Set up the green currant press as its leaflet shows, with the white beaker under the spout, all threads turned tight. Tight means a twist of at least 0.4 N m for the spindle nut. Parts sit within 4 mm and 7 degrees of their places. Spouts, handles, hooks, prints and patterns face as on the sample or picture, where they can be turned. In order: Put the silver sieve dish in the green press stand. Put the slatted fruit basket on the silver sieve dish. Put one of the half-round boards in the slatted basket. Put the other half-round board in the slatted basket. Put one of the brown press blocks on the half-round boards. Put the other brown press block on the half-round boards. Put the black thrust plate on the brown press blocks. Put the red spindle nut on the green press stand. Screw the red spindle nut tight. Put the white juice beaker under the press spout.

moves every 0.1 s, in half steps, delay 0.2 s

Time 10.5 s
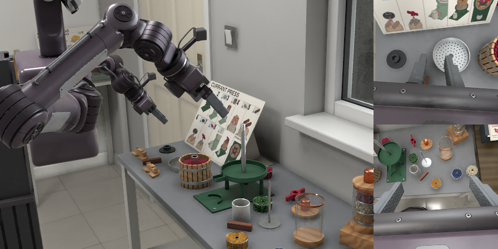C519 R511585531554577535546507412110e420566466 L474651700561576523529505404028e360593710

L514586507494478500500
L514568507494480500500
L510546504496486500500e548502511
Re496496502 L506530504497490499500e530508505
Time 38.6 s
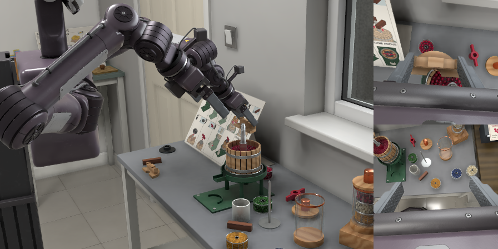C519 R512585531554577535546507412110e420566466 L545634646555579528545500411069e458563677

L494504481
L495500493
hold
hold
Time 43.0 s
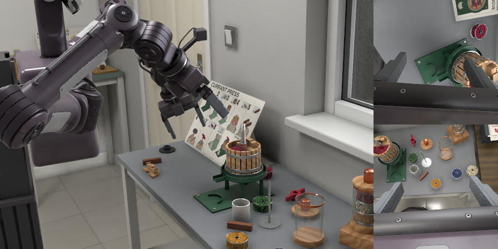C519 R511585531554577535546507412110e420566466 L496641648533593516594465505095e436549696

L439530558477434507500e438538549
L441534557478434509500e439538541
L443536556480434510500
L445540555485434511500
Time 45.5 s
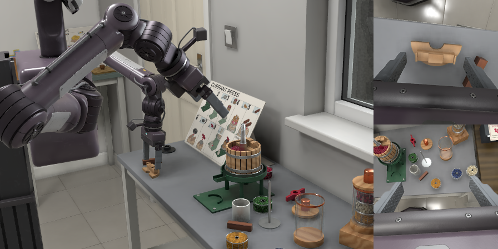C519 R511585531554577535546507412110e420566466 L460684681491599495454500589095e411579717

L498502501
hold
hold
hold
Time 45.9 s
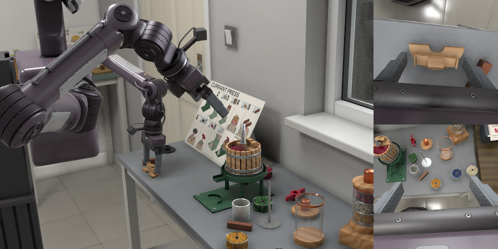C519 R511585531554577535546507412110e420566466 L460687681491599495454500589085e411581717

L497496499
L497490499
L499480498
L503466492499506498500
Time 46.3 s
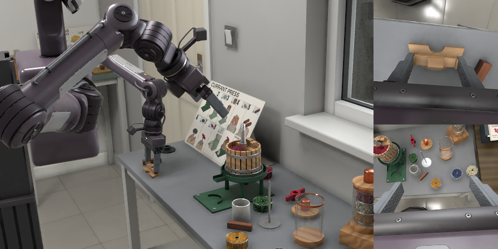C519 R511585531554577535546507412110e420566466 L460687681491599495454500589069e411581717

L508454484500518500500
L514446470500536500500
L524442460500552500500
L529446455500564500500e559464475
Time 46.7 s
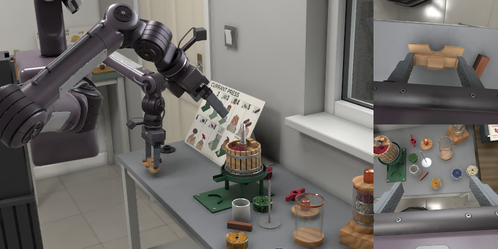C519 R511585531554577535546507412110e420566466 L460681680491600495458501591069e411579717

L534450451500570500500e565452469
L538452452500570500500e567444459
L541452453500570500500e562448457
L544456454500570500500e557456455
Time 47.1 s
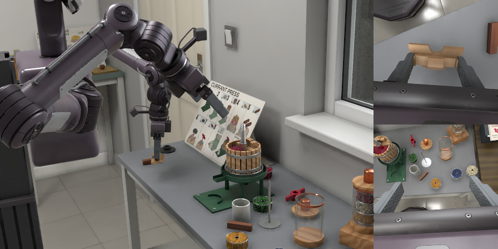C519 R511585531554577535546507412110e420566466 L467668670490600500506500600069e422571713

L546458455500570500500e555448445
L549460456500570500500e550448443
L551460457499570498500e541458446
L554462458499570498500e537468448
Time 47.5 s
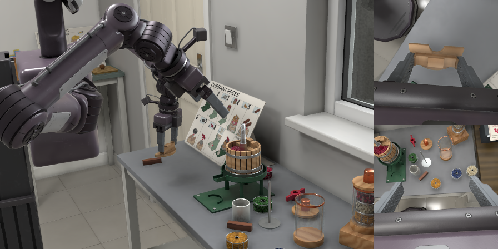C519 R511585531554577535546507412110e420566466 L478658659491599506557500582069e435559702

L557462459500570500500e537472443
L557464461500572500500e533474443
L560466462499572498500e527474445
L561468464499570498500e525476444
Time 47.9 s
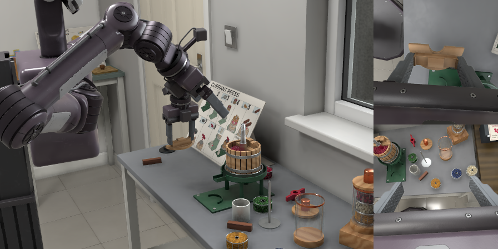C519 R511585531554577535546507412110e420566466 L488651651495599509589500546069e444551690

L562470466500570500500
L564472467500572500500
L566474466499572498500
L567476468499570498500
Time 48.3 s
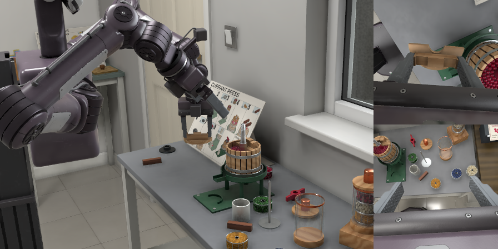C519 R511585531554577535546507412110e420566466 L504643641501599511599501486069e449545677

L563480469499570498500
L558486472499570498500
L551492477500566500500
L542498481500552500500
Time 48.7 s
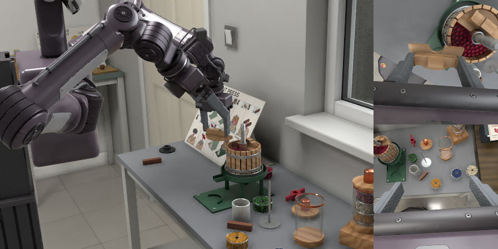C519 R512585531554577535546507412110e420566466 L518638634505599509582501442069e454544665

L530502483499536498500
L519502488499518498500
L510502492
L503502497
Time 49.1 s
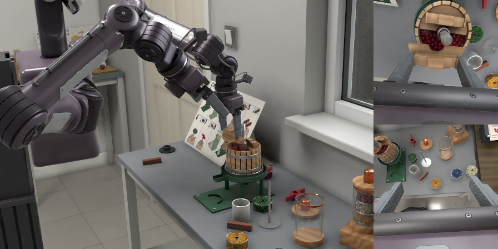C519 R512585531554577535546507412110e420566466 L529637629508600505549501413069e457545657

L500500500500500500500
hold
L496498502
hold
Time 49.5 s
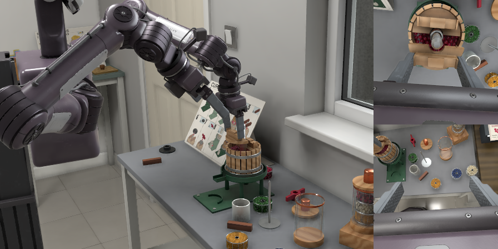C519 R511585531554577535546507412110e420566466 L532638627509599505544500410069e458546655

hold
L500506504
L503516507499500498500
L503520507
L502518506
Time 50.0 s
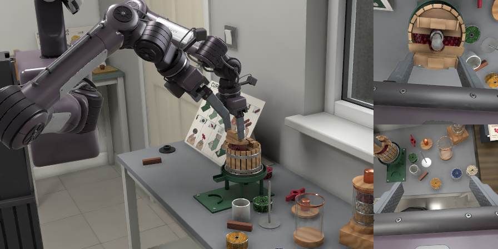C519 R511585531554577535546507412110e420566466 L532639628509599505544500410069e458546655

L503510503e511520500
L505506502e511520500
L502508504e508516499
L497510503
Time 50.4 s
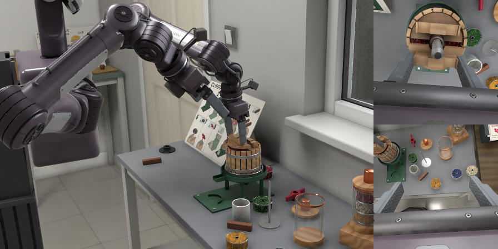C519 R511585531554577535546507412110e420566466 L534643629509599504544500410069e460549656

L496514502
L496516500
L496514500
L496508502
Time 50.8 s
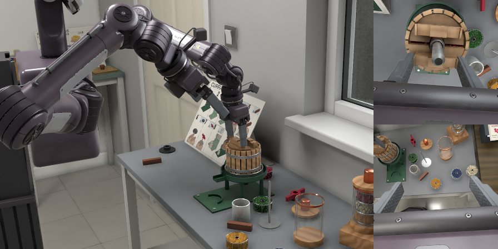C519 R511585531554577535546507412110e420566466 L534645629509599505544500410069e461552656

L496504502
hold
hold
hold
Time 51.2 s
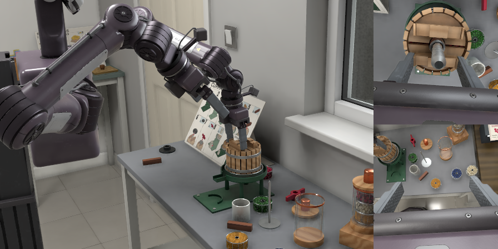C519 R511585531554577535546507412110e420566466 L534648629509599505544500410069e461553657

hold
hold
hold
hold
L496500502500500500514
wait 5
L496490500
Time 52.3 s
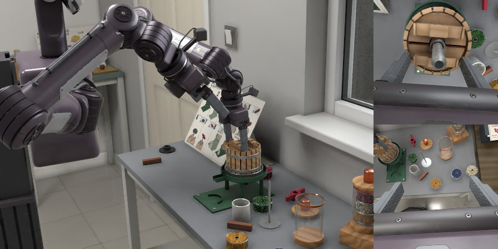C519 R511585531554577535546507412110e420566466 L534648629509599505544500410083e461553657

L496474500
L482458508
L456448520501502497500
L436456539502502495460
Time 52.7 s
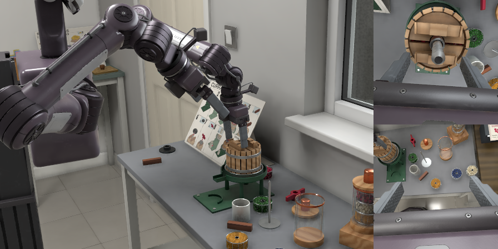C519 R512585531554577535546508412110e420566466 L533645629509599505544500410083e461552657

L422478556501502493500
L413498566502504490500e437472589
L414510568504506488500e435480583
L415518566504506488500e433490580
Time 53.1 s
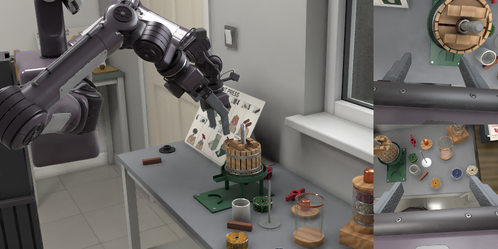C519 R511585531554577535546508412110e420566466 L519638638514599506542499409072e451543671

L417522565504504490500e431500574
L417524565504504490500e430520581
L417528565504506488500e426548593
L417530567504506488500e418572595
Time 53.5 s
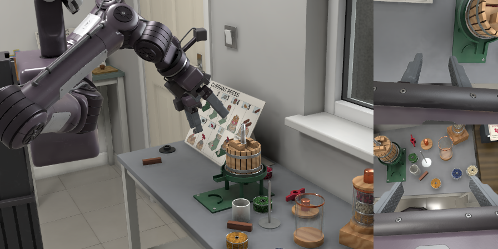C519 R511585531554577535546508412110e420566466 L502641651523597508539498408043e435540689

L418532569504504490500e406592591
L420532568504504490500e391604578
L422534567505504487500e372602557
L425536564505504487500e360600534
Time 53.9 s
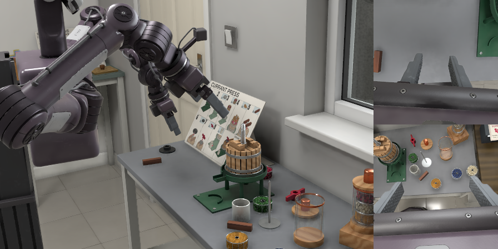C519 R511585531554577535546508412110e420566466 L482648668533594509534497406043e415555710

L433534558504504490500
L438534554502504490500
L439538551502504490500
L440540553504504490500e345574430
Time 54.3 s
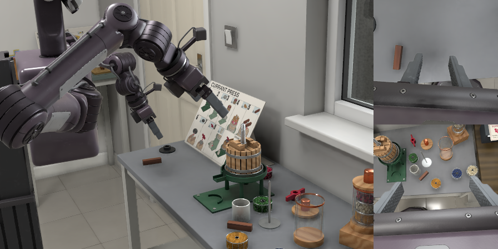C519 R511585531554577535546507412110e420566466 L467656681542590511531497405043e384578718

Re496496502 L439546558506504489500e357538412
L441554561506504489500
L455554553506504489500
L471552540506504489500
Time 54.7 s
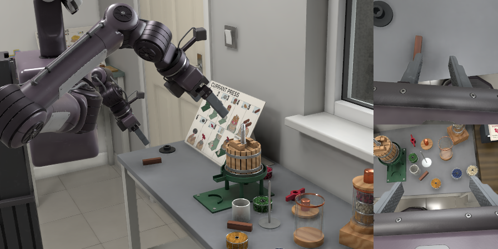C519 R511585531554577535546507412110e420566466 L453666693550586513528498404043e350594704

L489542526506504489500
L501530513
L504516505503502497500
hold
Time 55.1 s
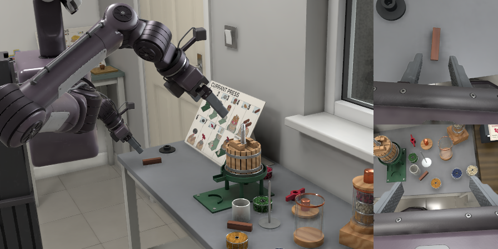C519 R511585531554577535546507412110e420566467 L448677701556581515525500403043e337595692

hold
L497498499
hold
hold
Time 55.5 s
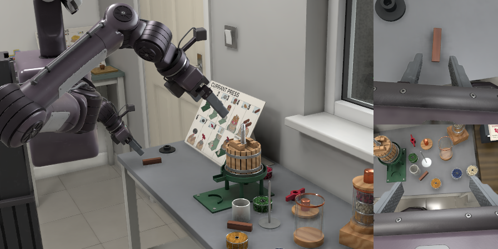C519 R511585531554577535546507412110e420566467 L449678702557581515524501403043e338595692

L499498498
hold
L499500498
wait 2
L507512501498498501500e518490523
L514526503e538478545
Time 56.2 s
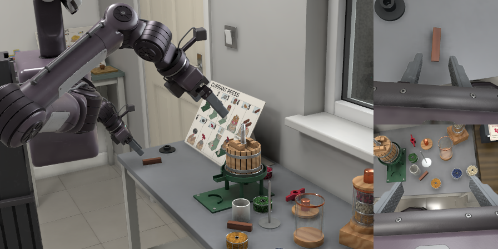C519 R511585531554577535546507412110e420566467 L449678701557581515524500403043e338595692

L517536504e547474552
L517538504e548480547
L512528504e541486535
L507518501e527490523
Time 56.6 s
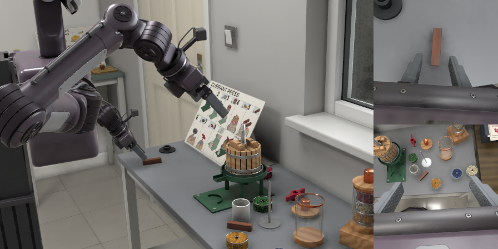C519 R511585531554577535546507412110e420566467 L451684702557581515525500403043e345592700

L502508499e515496511
hold
hold
L497500499500498500464
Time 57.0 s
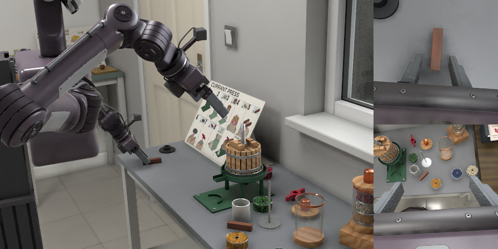C519 R511585531554577535546507412110e420565467 L454688703557581515525500403043e351590706

hold
hold
hold
hold
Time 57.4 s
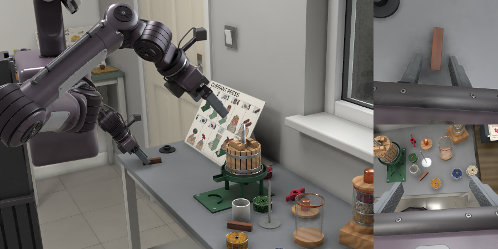C519 R511585531554577535546507412110e420565467 L454689703557581515526500404039e352590706

hold
L500496500
L499482498e494494496
L502466495e490486496
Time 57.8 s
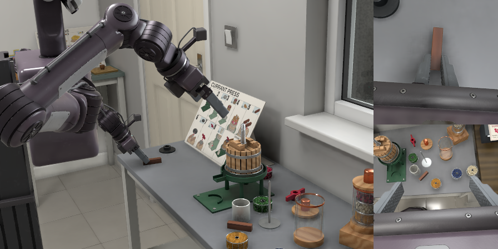C519 R511585531554577535546507412110e420565467 L454689703557581515526500403016e352590706

L516446482e502480504
L535432468497498499500
L551430455496496500500
L562434446495496498500
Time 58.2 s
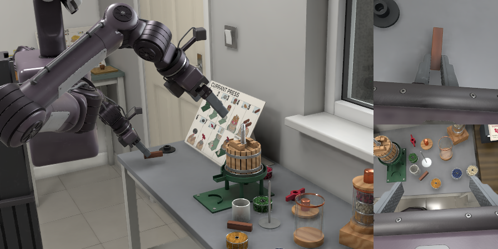C519 R511585531554577535546507412110e420566467 L455681701557581515526499403016e351587705

L566440440495494498500
L569446437495494498500
L571450436495494498500
L573452435493494499500
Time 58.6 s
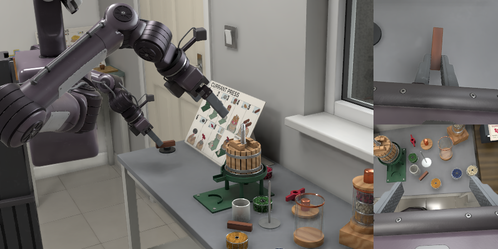C519 R511585531554577535546507412110e420565466 L468667690557581514529496405016e363587712

L573456435493494499500e646466513
L572458433495494498500
L572458433495494498500
L574462433493494499500
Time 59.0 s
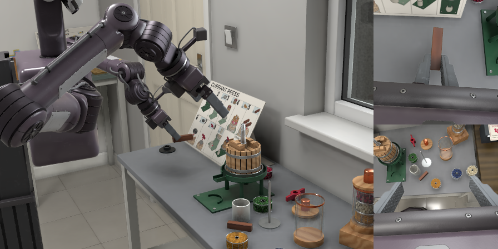C519 R511585531554577535546507412110e420566467 L487655674558581513534490406016e393582719

L576462432495494498500e619466459
L575464430494494496500e610460448
L575466430494494496500e597466442
L574468433495494498500e586478441
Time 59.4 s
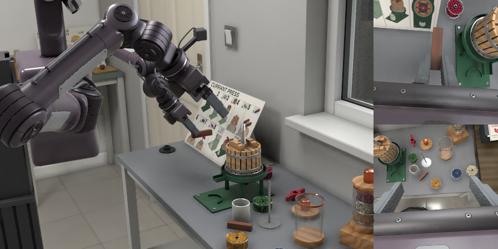C519 R511585531554577535546507412110e420566466 L504647659558580512538486408016e422574713

L573470435495494498500e578486437
L569476437494494496500e566492440
L558482448494496496500e551492446
L546488459497498497500e540498455
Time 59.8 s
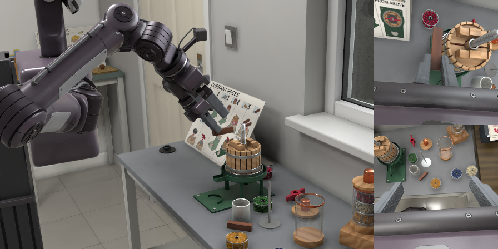C519 R512586531554577535546507412110e420566466 L522641644559580512542482411016e442568700

L532492472
L518496482499500498500
L506498493
L500498500
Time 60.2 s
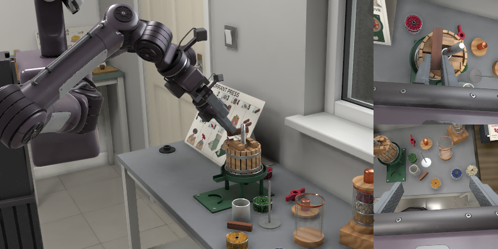C519 R512585531554577535546507412110e420566466 L531639636560579511543480412016e452567690

hold
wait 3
L497498503
hold
hold
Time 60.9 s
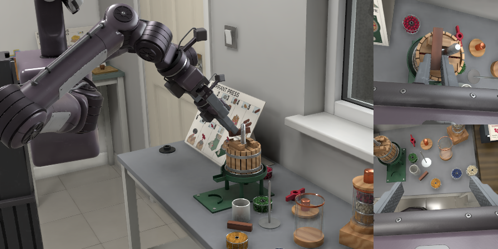C519 R511585531554577535546507412110e420566467 L532638634560579511543479412016e453568689

hold
L497504499500498500500
L497510497
L497512497
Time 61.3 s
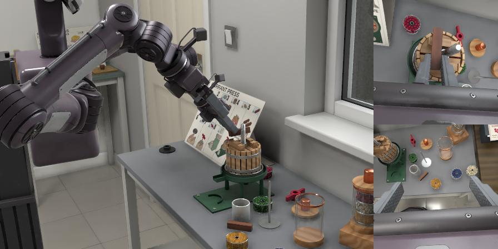C519 R511585531554577535546507412110e420566467 L532638635560579511543479412016e452568689

L497508499
L495506504
L492506508
L493504505509500505500
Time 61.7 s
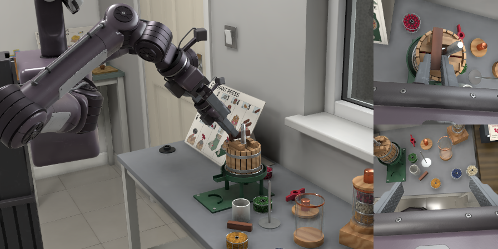C519 R512585531554577535546507412110e420566467 L532641634560579512544479413016e453569688

L498502501519500509500e527474450
L500502496524500512500e532460431
L500502494524500512500e526464433
L498500496514500507500
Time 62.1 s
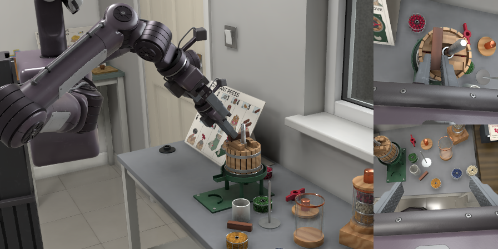C519 R511585531554577535546507412110e420566466 L532642635557580517544487411016e456567684

hold
hold
hold
L498500501500500500511
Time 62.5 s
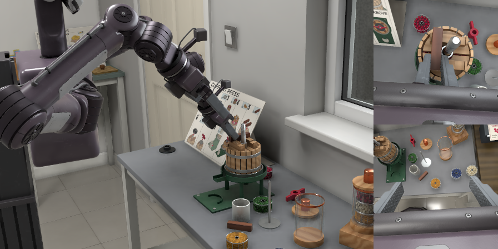C519 R511585531554577535546507412110e420566466 L532643634552581526545500411016e459562675

hold
hold
L496498502
hold
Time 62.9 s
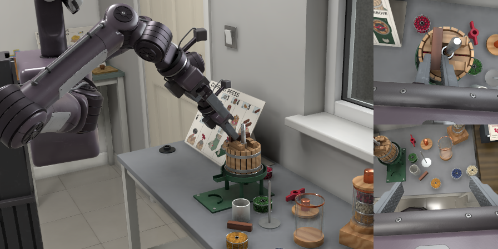C519 R511585531554577535546507412110e420566467 L532643634552581526545500411016e459562675

hold
R496500502500500500488 L496496500
R500512506500498500500 L488488496e496478491
R504526514498494501500 L476478495e488458488
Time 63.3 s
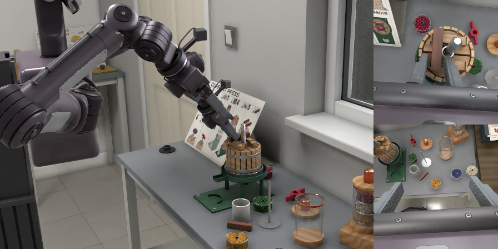C519 R511585531554577535546507412110e420566466 L532643634552581526545500411027e459562675

R506548524496488502500 L456468509e471438499
R509570531496484500500 L438468532500498500529e454426515
R512582538496482500500 L434482564500496500500e450452540
R514588544496482500500 L439502588500492500500e451486564
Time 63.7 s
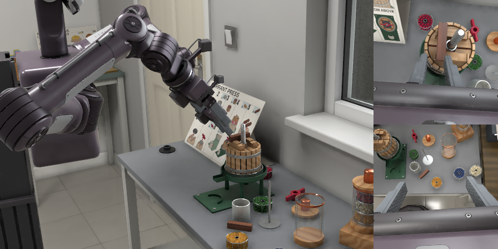C519 R513592534551578536550507414098e422567466 L527639634553581526545500411027e456553674

R517592545497482499500 L446516600500490500500e451504570
R518592542498480501500 L450520599502490499500
R516592539498480501500 L451522596502490499500
R515592537497482499500 L448524595502490499500
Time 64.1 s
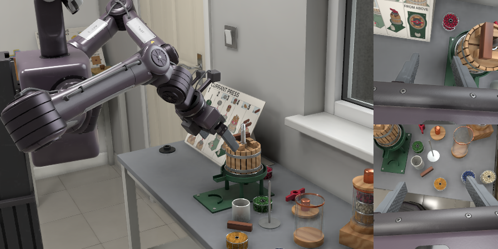C519 R517612543546579541562504422098e429568465 L514638652551581529549500413053e444547687

R514590540497482499500 L447526596502490499500e438520558
R515590541497480499500 L446530594500490500500e432536561
R515592541497480499500 L448532593500488500500e425558566
R515592541499482498500 L448534593502488499500e415578566
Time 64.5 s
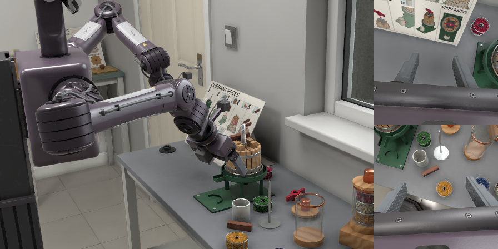C519 R521633552539580546573504432098e443571465 L503644673550580534556500417056e430551701

R515590541499482498500 L447534591502490499500e401588558
R514588540498480496500 L442536591502490499500e390584543
R513586538500480496500 L442538591503490497500e385574526
R513582536501482497500 L444540588503490497500e389566514
